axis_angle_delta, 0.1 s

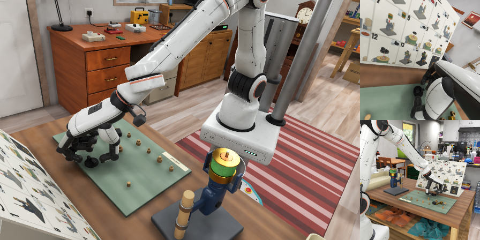R 621 -291 15, 0 0 -100, 59 -81 0, 25, tips 24 34 155, 24 99 156, 9 62 105, -14 57 94, -30 55 85. Base. Camera 1015 96 520, -79 -30 -53, -43 89 15

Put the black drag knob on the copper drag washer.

position: -0.1 0.0 -0.9; rotation: -0.31 -0.89 -0.33 0.2; gripper: 2.5; thumb: 0.0 0.0 0.0; middle: 0.0 0.0 0.0; ring: 0.0 0.0 0.0; little: 0.0 0.0 0.0
base: 0.0 0.0 0.0
